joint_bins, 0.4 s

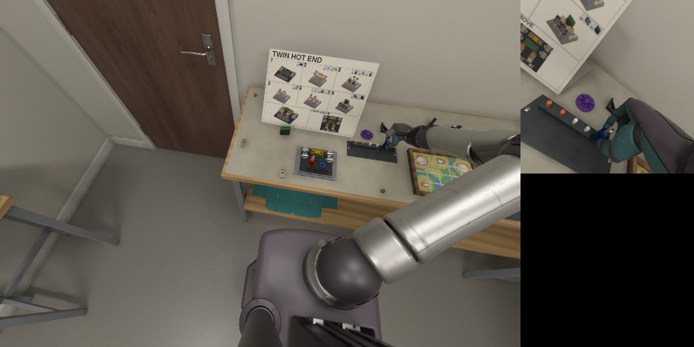R joints 55 63 29 82 10 8 -55, 610 -291 52, 5 0 -100, 100 -4 5, 8, tips 15 30 124, 16 61 125, 7 44 64, -10 41 57, -22 41 52. Torso joints 775. Base. Camera 6 160 791, 46 7 -88, 14 -99 0

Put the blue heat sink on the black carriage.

127 98 131 167 133 114 138 0 128 128 128 128 128 128 128 129 128 128 129 127 128 128 128 128 128 128 128
